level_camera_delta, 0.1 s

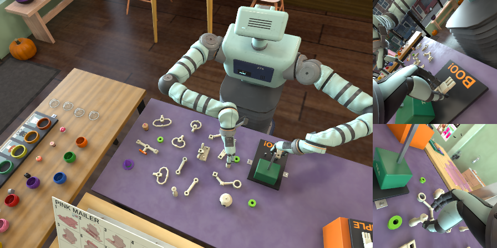R 119 997 507, 0 100 0, -2 0 -100, 34, tips 13 16 104, 18 63 105, 4 62 105. L 340 1036 532, 0 100 0, 91 0 -41, 16, tips 12 -26 106, 19 -55 106, 2 -54 108. Base. Camera 1098, -6 82 56, 100 7 0

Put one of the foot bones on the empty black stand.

R500500500t500500500i500500500m500500500 L500502500500500500485t500488497i500504499m501507498 B500500500
